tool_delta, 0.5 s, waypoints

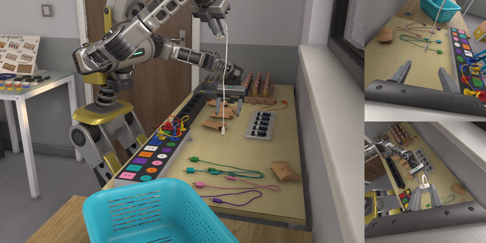R 120 116 1171, 38 77 52, 81 0 -59, 22. L 175 436 1307, -22 58 -79, -96 0 26, 70. Base. Camera 1320, 0 34 94, 100 0 0

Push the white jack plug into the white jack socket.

R500500500500500500478 L506502546499488498474 B500500500
